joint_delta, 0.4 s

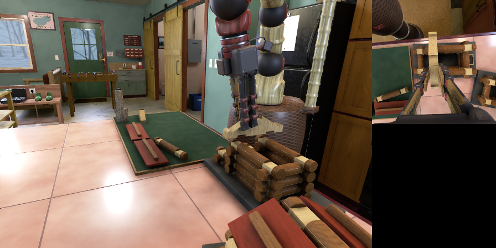R joints -18 22 24 76 10 69 36, 590 231 175, -22 9 -97, 38 93 0, 23. Torso joints 293. Camera 1075 524 331, -66 -69 -30, -73 68 1

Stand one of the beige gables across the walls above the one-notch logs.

R500503502500502494498477
